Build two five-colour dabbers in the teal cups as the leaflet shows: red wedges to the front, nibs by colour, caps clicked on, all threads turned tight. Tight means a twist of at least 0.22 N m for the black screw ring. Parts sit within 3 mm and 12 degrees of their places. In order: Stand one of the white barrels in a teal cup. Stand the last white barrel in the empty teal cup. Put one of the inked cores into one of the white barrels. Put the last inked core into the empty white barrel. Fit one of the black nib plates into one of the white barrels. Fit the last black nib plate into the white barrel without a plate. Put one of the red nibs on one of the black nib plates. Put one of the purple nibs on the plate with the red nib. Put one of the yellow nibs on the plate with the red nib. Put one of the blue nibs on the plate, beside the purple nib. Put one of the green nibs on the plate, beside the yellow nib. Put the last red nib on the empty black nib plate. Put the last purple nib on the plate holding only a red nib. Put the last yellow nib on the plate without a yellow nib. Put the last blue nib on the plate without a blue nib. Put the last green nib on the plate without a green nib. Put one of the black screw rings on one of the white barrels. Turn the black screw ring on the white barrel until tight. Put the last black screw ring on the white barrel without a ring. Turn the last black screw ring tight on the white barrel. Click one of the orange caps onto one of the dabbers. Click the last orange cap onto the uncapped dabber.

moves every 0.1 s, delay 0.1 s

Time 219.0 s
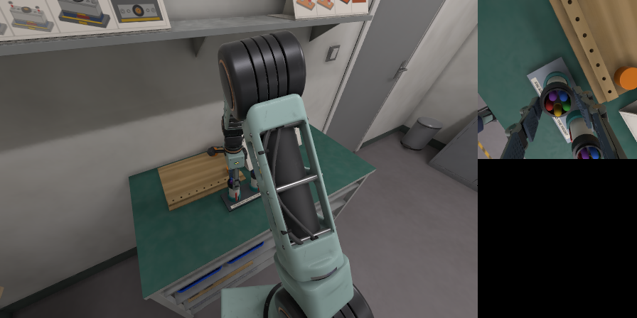C543 R498651374500600500479500598055e508521310

R499500500499549501500
R499500500499550501490
R499501499499549501500e483504496
R499501499499550501500
R499501499499550501500
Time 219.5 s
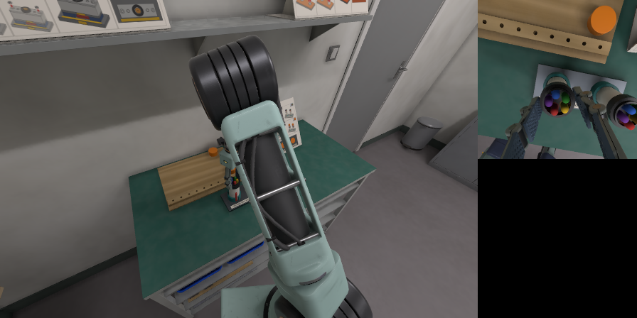C543 R498652374500600501565499576055e500523308

R498501499498550501500
R498501499498550501500e483508497
R498501499499550502500
R498501499499549502500
R498501500499549502500e484509496
